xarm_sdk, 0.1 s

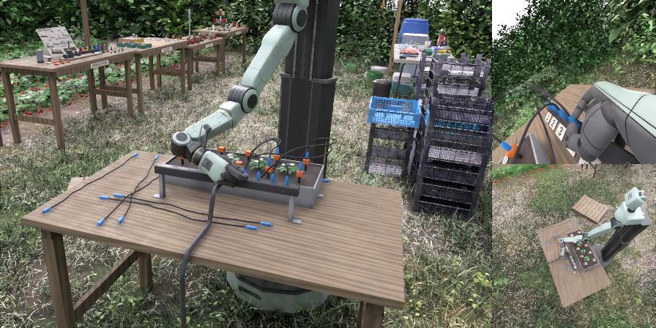R 595 183 904, -69 58 -44, 65 76 -1, 2, tips 25 40 129, 25 68 131, 8 54 76, -13 52 67. Base. Camera 1693 988 1507, -74 -55 -38, -60 80 3
arm.set_servo_cartesian([594.5, 182.7, 903.5, -178.8, -63.9, 138.4])
arm.set_gripper_position(14)
arm.move_thumb(24.5, 39.8, 129.1)
arm.move_index(25.2, 67.8, 131.3)
arm.move_middle(8.4, 53.8, 75.9)
arm.move_ring(-13.5, 52.1, 66.8)
base.move(0.0, 0.0, 0.0)

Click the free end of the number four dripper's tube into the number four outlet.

arm.set_servo_cartesian([597.3, 179.4, 904.0, -178.2, -64.2, 137.5])
arm.set_gripper_position(50)
arm.move_thumb(24.5, 35.8, 128.0)
arm.move_index(24.2, 73.8, 130.3)
arm.move_middle(8.4, 53.3, 77.9)
arm.move_ring(-13.5, 50.8, 68.4)
base.move(-0.2, 0.0, 0.0)
